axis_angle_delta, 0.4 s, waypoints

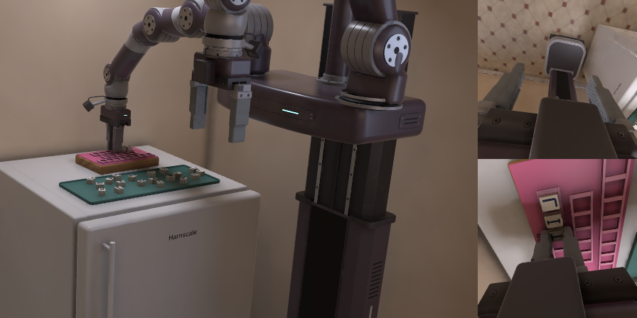R 75 -725 49, -1 -1 -100, -7 100 -1, 20. L 391 136 320, 0 0 -100, 0 -100 0, 94. Base. Camera 1075 960 554, -65 -72 -26, -76 65 8

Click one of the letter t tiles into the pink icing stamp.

right position: 0.0 0.0 -0.4; rotation: 0.52 -0.78 0.35 0.1; gripper: 0.0
left position: 0.0 -0.2 0.0; rotation: 1.00 0.00 -0.06 0.1
base: 0.0 0.0 0.0
